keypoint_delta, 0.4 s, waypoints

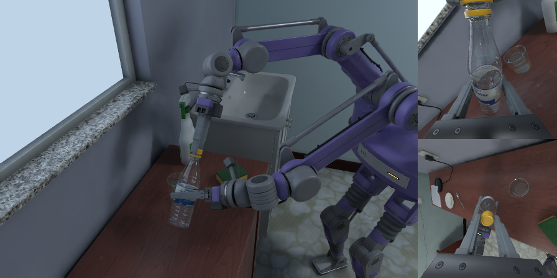R -45 496 686, -26 81 -52, 28 58 76, 30. L -90 609 622, -88 35 34, 48 57 67, 55. Camera 728, -1 56 83, 100 2 0

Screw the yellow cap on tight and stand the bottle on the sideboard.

R499501499498521534505481469 L503501503488492489500498494
